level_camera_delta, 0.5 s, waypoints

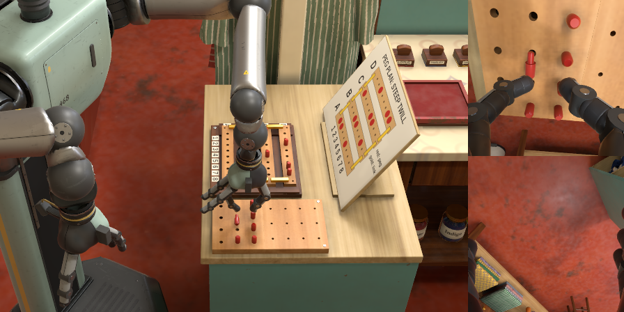R -254 1018 812, 0 100 0, 44 0 90, 126, tips 0 -75 145, 23 74 147, 0 74 147, -23 74 147. L 41 1245 1186, -3 100 0, 100 3 2, 22, tips 0 21 145, 23 -99 132, 0 -19 147, -23 -100 131. Base. Camera 1300, 1 67 74, 100 -1 0

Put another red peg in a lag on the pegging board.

R500500500t500500500i500500500m500500500r500500500 L481514434500500500501t500500500i500495496m500500500r500497497 B500500500
